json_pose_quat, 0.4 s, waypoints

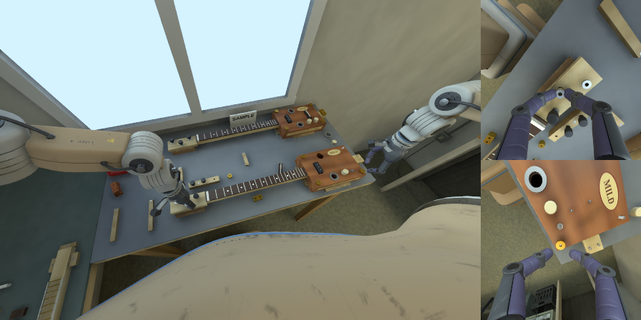R 267 -589 103, 0 0 -100, 90 -45 0, 25, tips 0 -21 146, 0 21 146. L 309 129 60, 0 0 -100, 69 72 0, 9, tips 0 12 146, 0 -14 146. Base. Head -14 57. Camera 83 -20 646, 52 -13 -84, -25 -97 0
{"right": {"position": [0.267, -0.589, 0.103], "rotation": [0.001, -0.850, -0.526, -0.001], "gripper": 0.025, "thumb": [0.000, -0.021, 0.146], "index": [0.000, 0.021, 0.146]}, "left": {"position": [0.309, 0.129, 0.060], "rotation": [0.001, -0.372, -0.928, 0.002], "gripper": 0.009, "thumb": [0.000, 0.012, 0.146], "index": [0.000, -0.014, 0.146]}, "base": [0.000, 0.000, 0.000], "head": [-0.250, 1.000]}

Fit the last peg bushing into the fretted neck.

{"right": {"rotation": [0.000, -0.849, -0.529, -0.002], "gripper": 0.026, "thumb": [0.000, -0.020, 0.145]}, "left": {"position": [0.308, 0.129, 0.058], "gripper": 0.000, "thumb": [0.000, 0.002, 0.141], "index": [0.000, 0.001, 0.140]}, "head": [-0.249, 1.000]}
